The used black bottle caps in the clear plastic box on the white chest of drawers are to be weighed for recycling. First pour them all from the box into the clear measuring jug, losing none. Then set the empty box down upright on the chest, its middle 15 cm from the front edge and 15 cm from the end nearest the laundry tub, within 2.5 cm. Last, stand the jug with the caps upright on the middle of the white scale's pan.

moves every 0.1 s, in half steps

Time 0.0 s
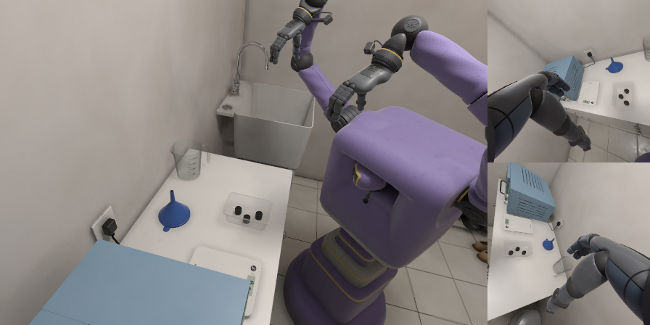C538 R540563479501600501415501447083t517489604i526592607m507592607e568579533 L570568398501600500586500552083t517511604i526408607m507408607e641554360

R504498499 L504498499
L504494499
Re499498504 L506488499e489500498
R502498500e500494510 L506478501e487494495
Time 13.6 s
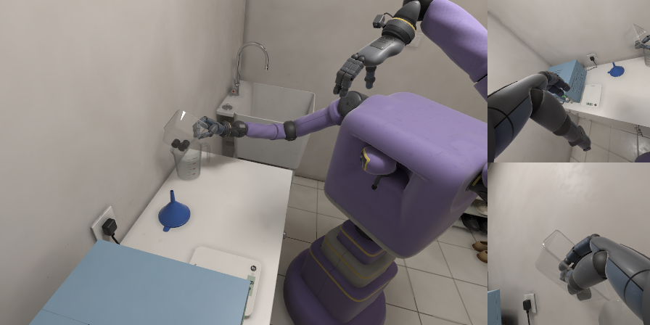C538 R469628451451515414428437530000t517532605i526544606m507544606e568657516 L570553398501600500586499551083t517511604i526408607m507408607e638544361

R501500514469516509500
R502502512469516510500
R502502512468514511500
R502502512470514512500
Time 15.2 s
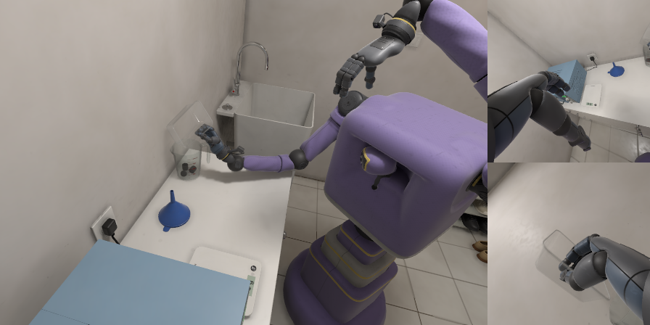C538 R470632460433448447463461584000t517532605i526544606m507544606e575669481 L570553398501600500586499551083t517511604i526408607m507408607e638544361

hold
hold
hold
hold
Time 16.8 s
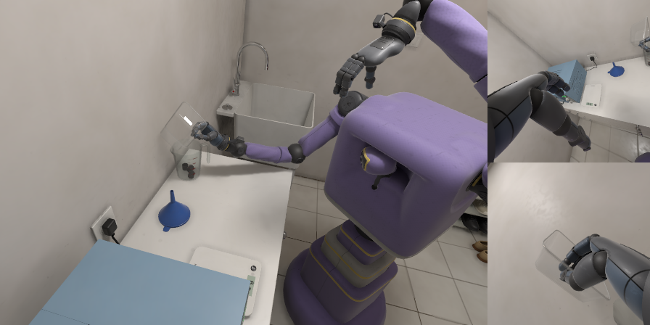C538 R467628451437484424442444559000t517532605i526544606m507544606e574668492 L570553398501600500586499551083t517511604i526408607m507408607e638544361

R542506506532484495500
R561514516533482499500t502525488m500489494
R570518522531482504500
R574522523532482506500
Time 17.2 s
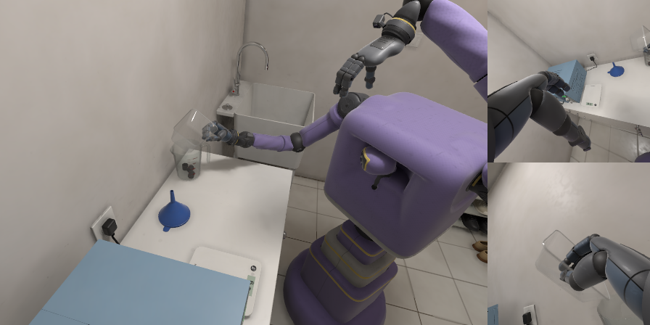C538 R477631453446502416436434540000t517532605i526544606m507544606e579666514 L570553398501600500586499551083t517511604i526408607m507408607e638544361

R574522523532482506500
R574520523531482504500
R574520523531482504500
R574520521532480506500
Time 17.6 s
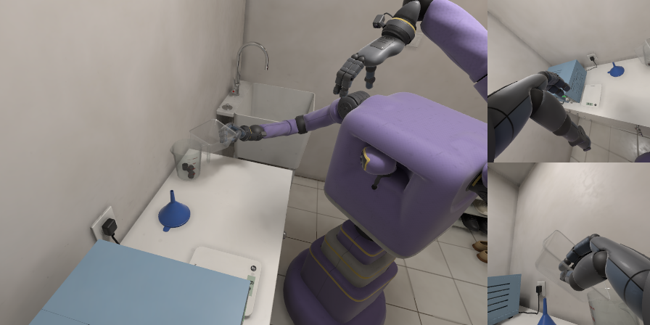C538 R495638459459524412434425510000t517532605i526544606m507544606e586654538 L570553398501600500586499551083t517511604i526408607m507408607e638544361

R574520521532480506500
R574522523532482506500
R574522521531482504500
R567522519531482504500
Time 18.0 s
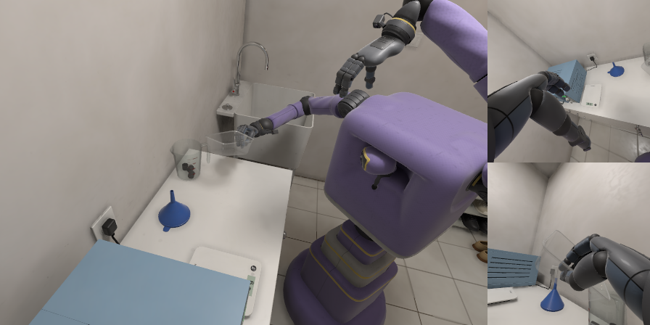C538 R511644464470544415438424482000t517532605i526544606m507544606e592635553 L570553398501600500586499551083t517511604i526408607m507408607e637544361

R559524516534482505500e513428532
R547526511534482505500
R537528509531482504500
R528528506531482504500e483446506
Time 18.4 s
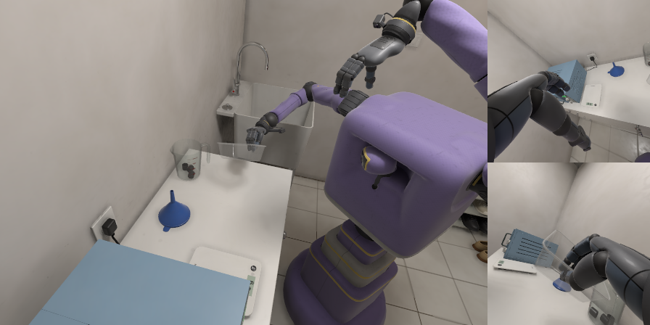C538 R522650467480563425444430456000t517532605i526544606m507544606e593620559 L570553398501600500586499551083t517511604i526408607m507408607e637544361

R526528505531482504500e484460501
R525526503529482504500e490472502
R523524503529484504500e494488499
R523522503529484504500e498496500
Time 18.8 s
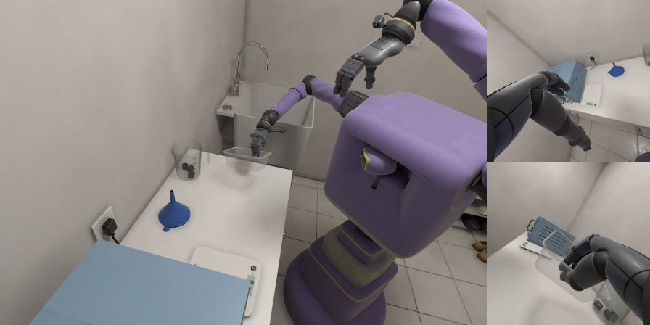C538 R527657468487578439454441434000t517532605i526544606m507544606e591614559 L570553398501600500586499551083t517511604i526408607m507408607e637544361

R524524505529484504500e495502497
R526528505531482504500e493500497
R526528505531482504500e489496496
R526530505531484504500e484494493
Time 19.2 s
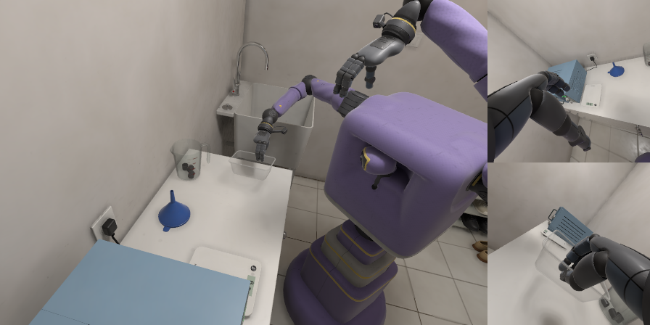C538 R532664470492590457465457417000t517532605i526544606m507544606e590614559 L570553398501600500586499551083t517511604i526408607m507408607e637544361

R525532503531484504500e485494495
R523534501527486504500e485496495
R517538503519488504500e482500492
R511538502511492502500e484502493
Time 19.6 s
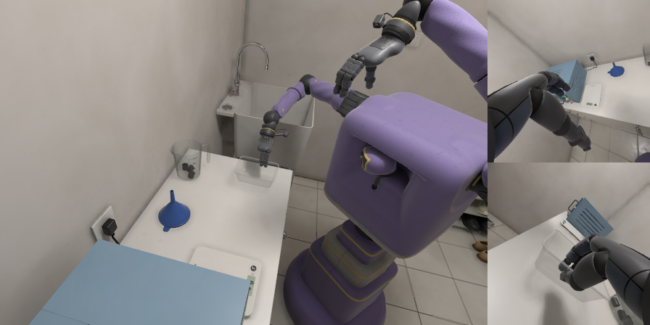C538 R536673471493596474476473407000t517532605i526544606m507544606e587613558 L570553398501600500586499551083t517511604i526408607m507408607e637544361

R506536501e489508494
R504526499e491510494
R502512498e495508497
R502504500
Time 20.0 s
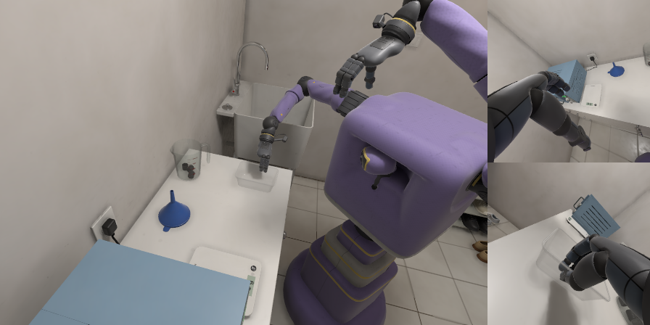C538 R536679471493597476477475406000t517532605i526543606m507543606e585615557 L570553398501600500586499551083t517511604i526408607m507408607e638544361

hold
hold
hold
Rt501514495i500490495m500494497
Rt499500500i500501500m500501500
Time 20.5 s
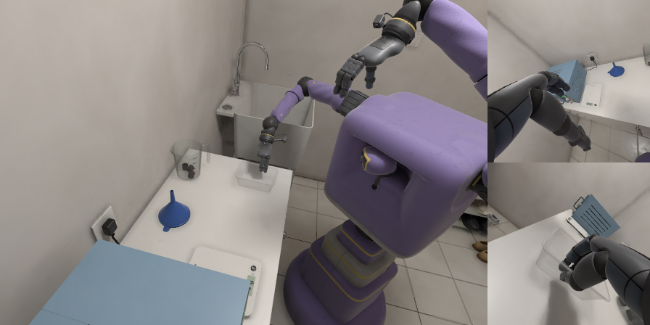C538 R536679471493597476477475406000t517532605i526543606m507544606e585615557 L570553398501600500586499551083t517511604i526408607m507408607e637544361

Rt500498500i500502500m500502500
Rt500496500i500504500m500504500
Rt500490500i500513500m500509500
Rt500490500i500513500m500513500
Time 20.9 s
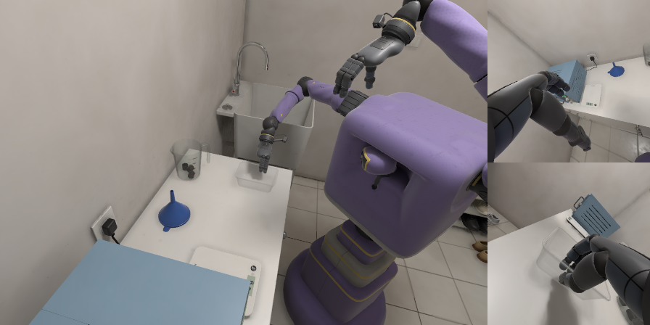C538 R536679471493597476477475406007t516526605i526549606m507549606e585615557 L570553398501600500586499551083t517511604i526408607m507408607e637544361

Rt500496500i500509500m500509500
hold
hold
hold
R504492499t500490500i500510500m500510500
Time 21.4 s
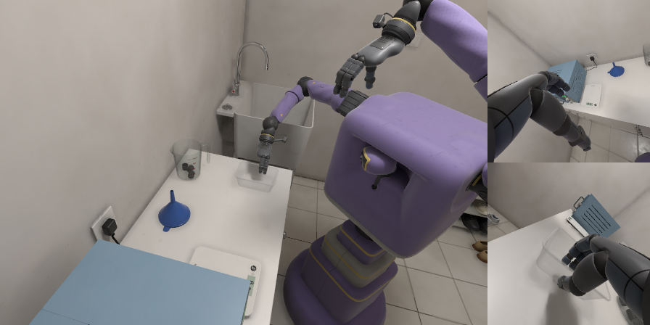C538 R536679471493597476477475406020t516522605i526558606m507558606e585615557 L570553398501600500586499551083t517511604i526408607m507408607e637544361

R504486501e509510502
R505476503e515514505
R505464503e519520504
R505450503e526528505
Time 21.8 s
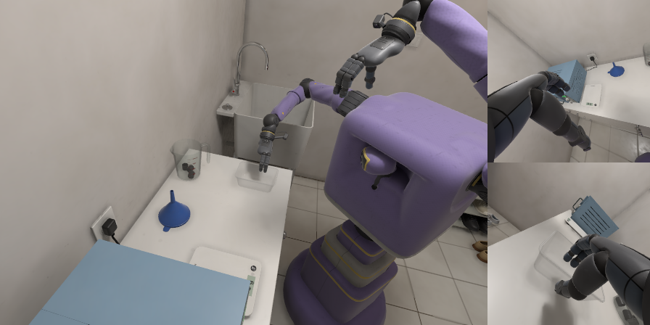C538 R537675472493597476477475406039t516513605i526568606m507568606e589618558 L570553398501600500586499551083t517511604i526408607m507408607e637544361

R505442503e525536501
R505450503
R502464502
R502482500
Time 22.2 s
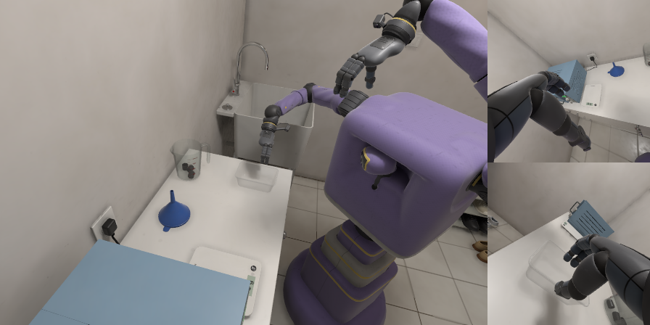C538 R537665472493597476477475406040t516512605i526568606m507568606e593623558 L570553398501600500586499551083t517511604i526408607m507408607e637544361

R502492500
hold
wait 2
R502496498
R499494494496502503500
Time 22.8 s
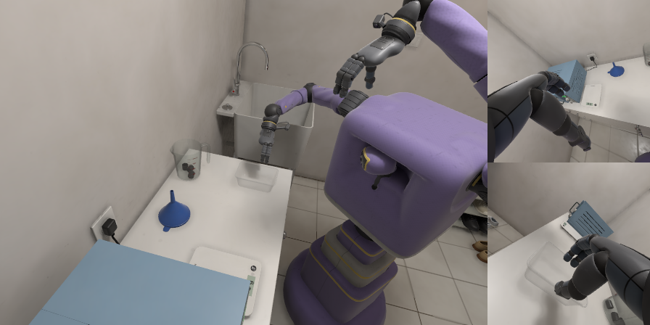C538 R537664472493597476477475406040t516512605i526568606m507568606e593623558 L570553398501600500586499551083t517511604i526408607m507408607e637544361

R494488491493502504500
R489482486487502505500
R484476481483504508500
R477472478478506511500
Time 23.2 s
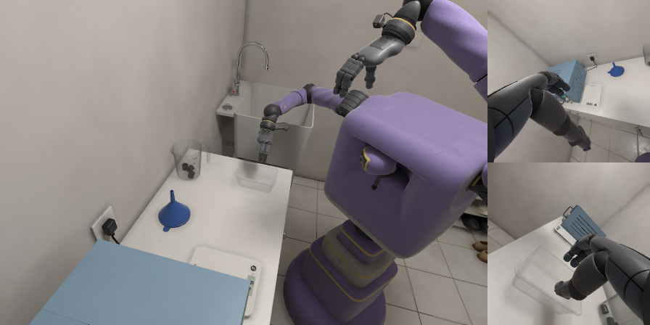C538 R534662470490595469476467409040t516512605i526568606m507568606e592624558 L570553398501600500586499551083t517511604i526408607m507408607e637544361

R472466475474508512500
R466460474472512512500
R460454476470514514500
R456450476467516517500
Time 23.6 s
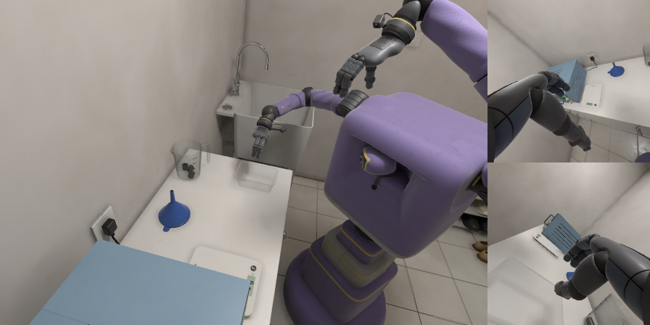C538 R527654464479585452473448419040t516512605i526568606m507568606e591628556 L570553398501600500586499551083t517511604i526408607m507408607e637544361

R451446480465520518500e487524484
R444442485464524516500e483518485
R439442492466526515500e482522483
R436444499466530515500e481528479
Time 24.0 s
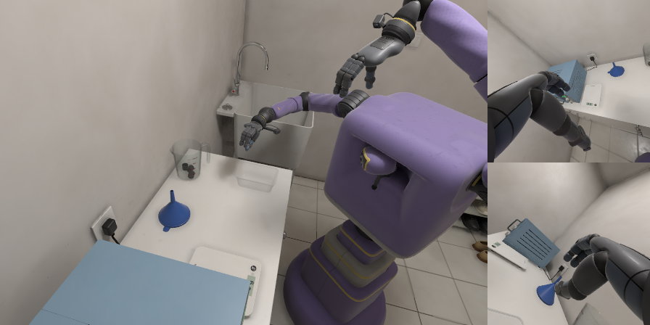C538 R512641460458564436469424443040t516512605i526568606m507568606e588633553 L570553398501600500586499551083t517511604i526408607m507408607e637544361

R433446504468534513500
R430452508469538509500
R431456514471540506500e473524471
R432466518476540501500e473526469
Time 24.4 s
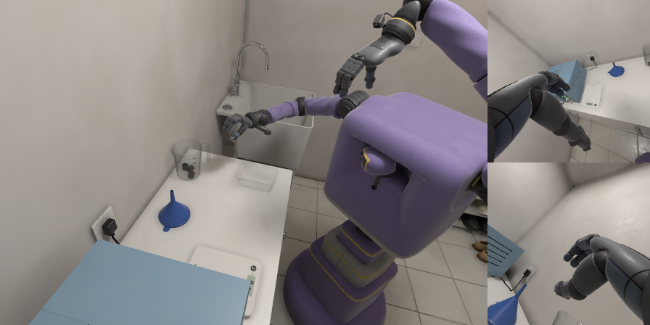C538 R495630462436546439463411472040t516512605i526568606m507568606e583638547 L570553398501600500586499551083t517511604i526408607m507408607e638544361

R435476520479542498500e469520468
R437486521482542493500e466516466
R441492521487540488500e464512467
R446502517492538483500e464508465
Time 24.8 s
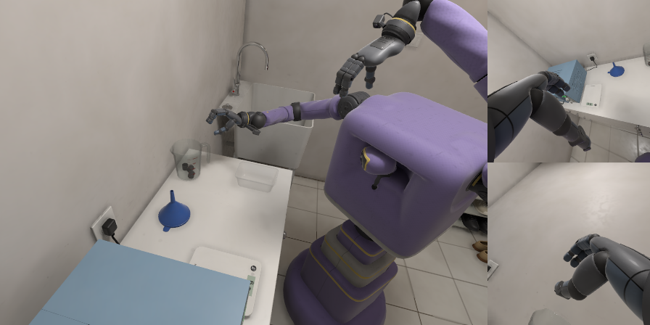C538 R482627466422542453455411495040t516512605i526568606m507568606e576642540 L570553398501600500586499551083t517511604i526408607m507408607e638544361

R454510514496536480500e464504465
R463514510499534478500e464502465
R471520506501530475500e464500467
R476522501504526473500e464494467
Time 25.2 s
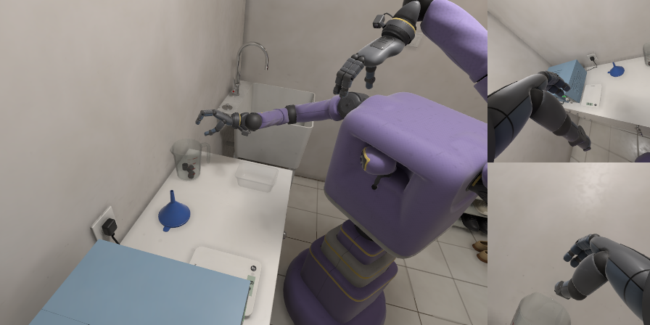C538 R470632470421555475441420512040t516512605i526568606m507568606e568642533 L570553398501600500586499552083t517511604i526408607m507408607e638544361

R483522497508522472500e466492466
R491520496508520472500e469490468
R497520495510516471500e471490469
R502518491511512473500e474488473
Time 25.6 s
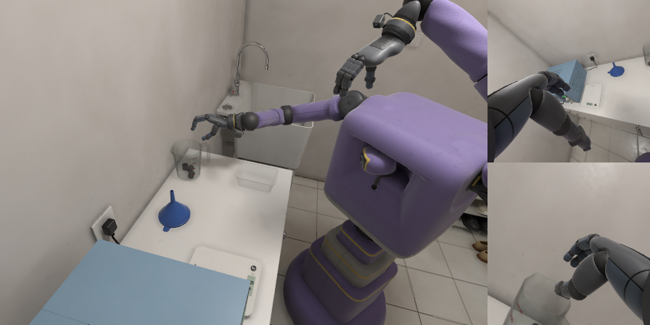C538 R467638469432573491427434517040t516512605i526568606m507568606e561640527 L570553398501600500586499551083t517511604i526408607m507408607e638544361

R506514491511510475500e474486475
R509510492512508477500e477486476
R509508494512506479500e481488479
R511506496510506481500e484488481
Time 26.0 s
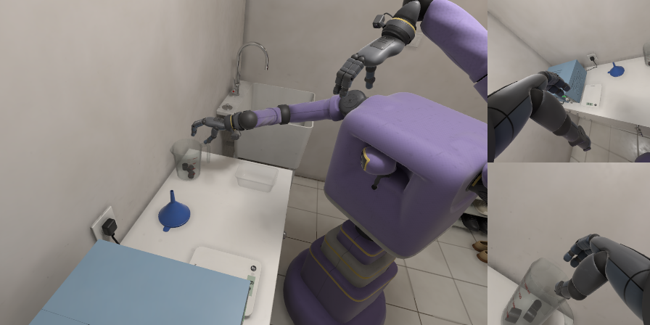C538 R469642468446584502417446517040t516512605i526568606m507568606e557637522 L570553398501600500586499551083t517511604i526408607m507408607e638544361

R511504494509504484500e486490482
R509502494506502489500e489492486
R507498496504502491500
R506496499
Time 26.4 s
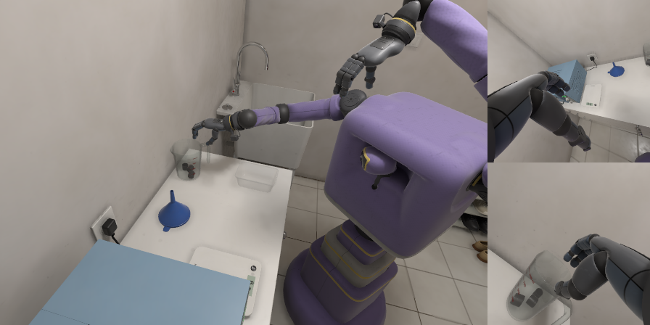C538 R470643467455589508413454517040t516512605i526568606m507568606e555635520 L570553398501600500586499551083t517511604i526408607m507408607e638544361

R504496499502500498500
hold
R504496499
hold
Rt500503500i500498500m500498500
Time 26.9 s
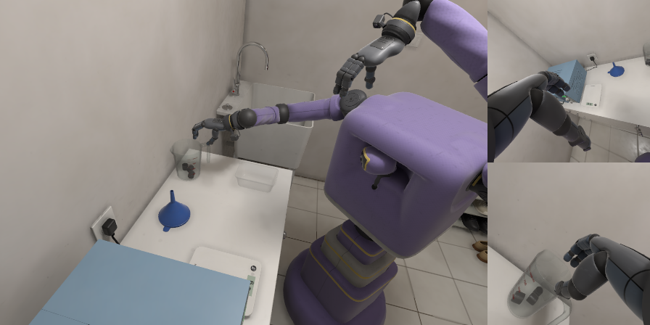C538 R471643467456589508412455516040t516512605i526568606m507568606e554635519 L570553398501600500586499551083t517511604i526408607m507408607e638544361

R502502502t500505500i500495500m500495500
R500512502
R498526502t500504500i500495500m500495500
R498540500500500502500t500504500i500496500m500496500
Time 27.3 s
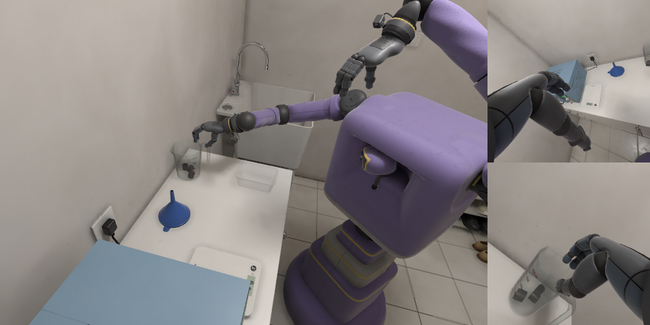C538 R470647468456589508412455516031t516517605i526563606m507563606e555636520 L570553398501600500586499551083t517511604i526408607m507408607e638544361

R498544500
R498544500t500501500i500499500m500499500
R498538500t501507499i500494499m500497500
R500530500t501500500i500499500m500499500
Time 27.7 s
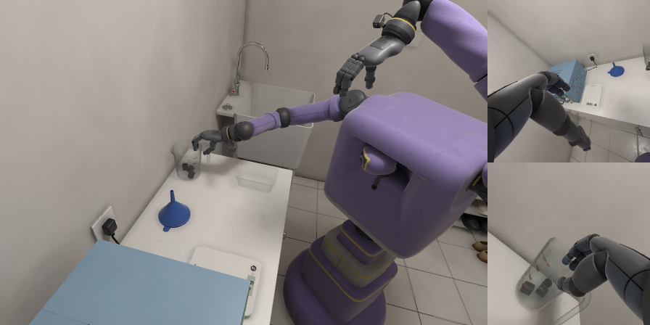C538 R469658468455589508412455516021t517522605i526558606m507558606e557639519 L570553398501600500586499551083t517511604i526408607m507408607e638544361

R502520500t501507499i500495499m500497500
R502512500t500498501i500502501m500502501
R502504500
hold
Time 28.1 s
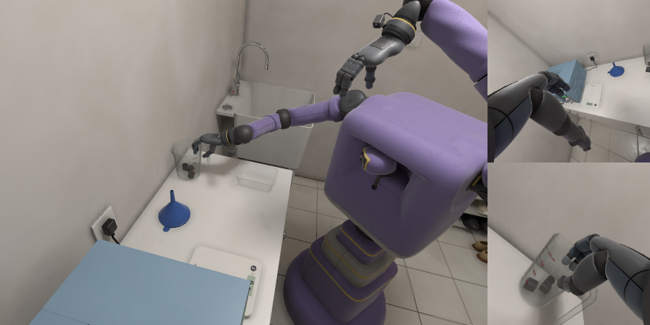C538 R469661468455589508412454516023t517521606i526560607m507560607e558641519 L570553398501600500586499551083t517511604i526408607m507408607e638544361

Ri500501500m500501500
hold
Rt500503500i500497500m500497500
Rt500506500i500494500m500494500
hold
Rt500505500i500494500m500494500
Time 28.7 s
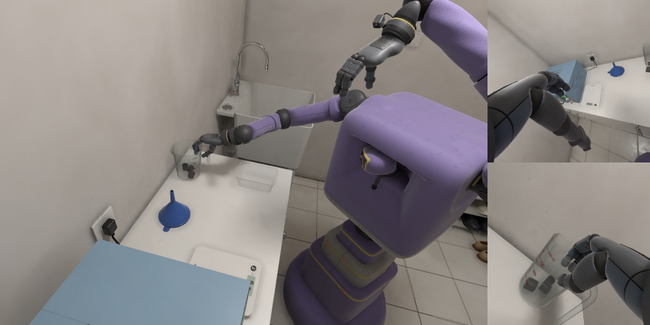C538 R469661468455589508412455516013t517526606i526554607m507554607e558641519 L570553398501600500586499551083t517511604i526408607m507408607e638544361

Rt500505500i500494500m500494500
Rt500505500i500494500m500494500
Rt500505500i500494500m500494500
Rt500502500
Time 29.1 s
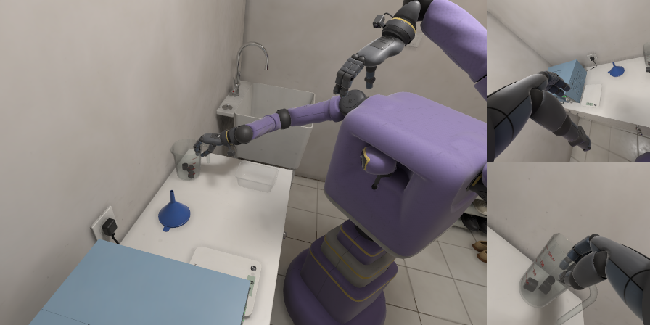C538 R469661468455589508412454516003t517530606i526548607m507548607e558641519 L570553398501600500586499551083t517511604i526408607m507408607e638544361

Rt500510497i500494497m500497498
Rt502520491i500488492m500494496
Rt503528485i500482488m500491494
R504492499t503526487
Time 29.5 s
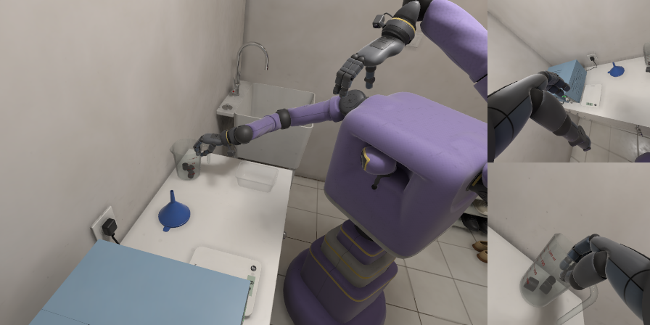C538 R469661468456589508412455516000t517533605i526547606m507547606e558641519 L570553398501600500586499551083t517511604i526408607m507408607e638544361

R504486499t503526487i500481489m500489495
R504476499
R505464495500500502500e489486498
R506456491501500504500
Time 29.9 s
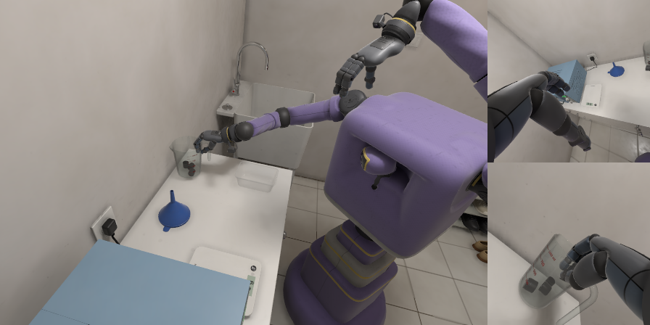C538 R469657468455589508412454516000t517533605i526547606m507547606e557639519 L570553398501600500586499551083t517511604i526408607m507408607e638544361

R509452486501500506500
R509456484501500506500
R508468488501500504500
R505480493
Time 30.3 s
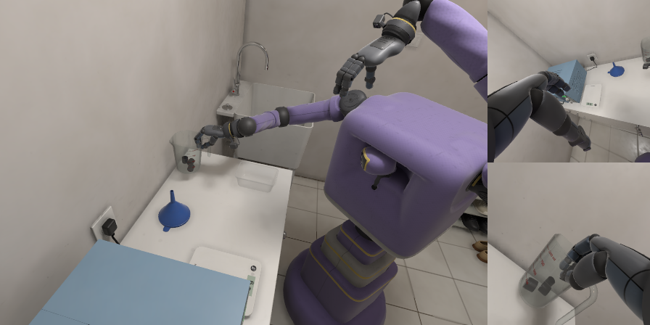C538 R470649465452587509414452516000t517533605i526547606m507547606e555638518 L570553398501600500586499551083t517511604i526408607m507408607e638544361

R504490497500500502500
hold
hold
R511492492500496502500
